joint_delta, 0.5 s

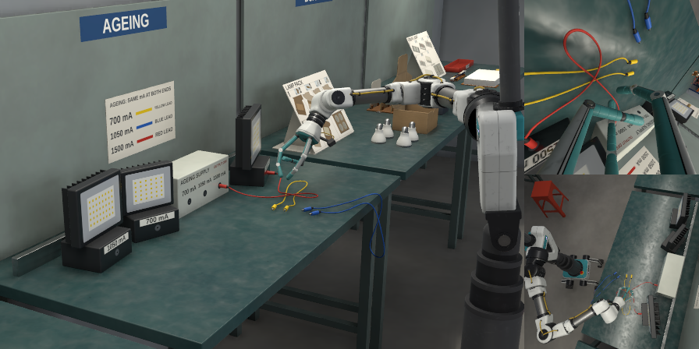R joints 90 71 -85 105 108 -53 -31, 659 -275 71, 33 57 -75, 40 64 66, 46, tips 0 53 154, 15 9 200, -15 9 199. Torso joints 255. Base. Camera 248 2017 811, 20 -93 -30, -98 -21 1

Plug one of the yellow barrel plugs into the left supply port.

R488338544299642334185499t500500501i501500500m500501500 T502 B500500500
